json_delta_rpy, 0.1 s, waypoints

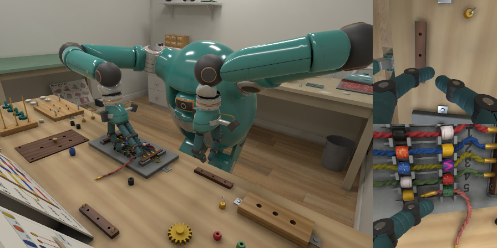R 448 -35 41, 0 14 -99, 1 99 14, 86, tips 0 -10 144, 12 82 143, -12 104 128. L 381 243 93, -7 0 -100, 100 0 -7, 48, tips 0 9 145, 12 -9 146, -12 -103 128. Base. Camera 851 517 434, -73 -54 -42, -60 80 4

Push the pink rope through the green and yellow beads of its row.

{"right": {"position": {"x": -1.5, "y": 0.1, "z": -7.5}, "rotation": {"roll": -0.1, "pitch": -0.1, "yaw": 0.8}, "grip": 0.67, "thumb": {"thumb_x": 0.0, "thumb_y": 0.1, "thumb_z": -0.6}, "index": {"index_x": 0.0, "index_y": -0.4, "index_z": 0.2}, "middle": {"middle_x": 0.0, "middle_y": -0.1, "middle_z": 0.1}}, "left": {"position": {"x": 0.2, "y": -0.2, "z": -0.1}, "thumb": {"thumb_x": 0.0, "thumb_y": -0.1, "thumb_z": 0.0}, "index": {"index_x": 0.0, "index_y": 0.1, "index_z": 0.0}, "middle": {"middle_x": 0.0, "middle_y": -0.1, "middle_z": -0.1}}, "base": {"forward": -0.3, "left": -0.3, "turn_left": 0.0}}
